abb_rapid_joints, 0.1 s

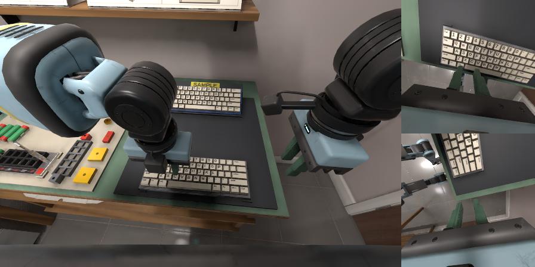R joints 142 50 -92 134 109 -91 0, 356 -185 148, -1 0 -100, 100 -10 -1, 25. L joints 138 27 -97 126 101 -84 -87, 367 77 97, 1 4 -100, -7 -100 -4, 25. Torso joints 329. Base. Head 0 51. Camera 215 0 423, 62 0 -78, 0 -100 0
T_ROB_R: MoveAbsJ [142.4,49.9,-91.6,134.5,109.5,-91.0,0.1], vmax, fine, tool0;
T_ROB_R: g_MoveTo 25.3;
T_ROB_L: MoveAbsJ [138.0,27.0,-97.1,126.3,101.2,-84.1,-86.5], vmax, fine, tool0;
T_ROB_L: g_MoveTo 25.3;
Set_torso [328.9];
Set_base [0.0,0.0,0.0];
Set_head [0.1,51.4];

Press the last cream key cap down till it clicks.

T_ROB_L: MoveAbsJ [140.7,38.5,-93.2,131.4,105.8,-87.2,-92.1], vmax, fine, tool0;
